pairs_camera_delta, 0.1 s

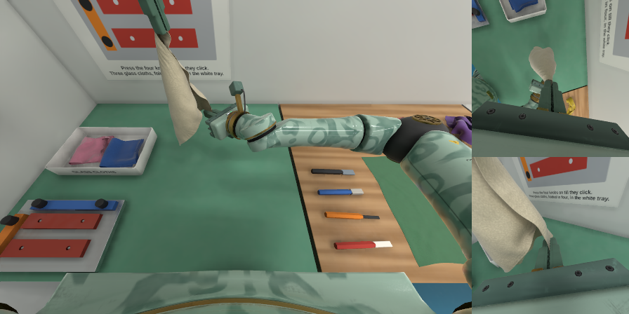R -82 -134 480, -66 -39 64, 72 -57 40, 2. L -135 -238 280, 6 43 90, 46 -81 36, 2. Base. Head 0 55. Camera 1291, 0 -57 -82

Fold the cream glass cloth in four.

R: position x=+18 y=-2 z=-11 rotation rx=-3.7 ry=+1.5 rz=-4.8 grip=-2 | L: position x=-2 y=+0 z=+1 rotation rx=+0.0 ry=+0.1 rz=+1.1 grip=+2 | base forward=+0 left=+0 turn_left=+0.0 | head pan=-0.1 tilt=+0.1
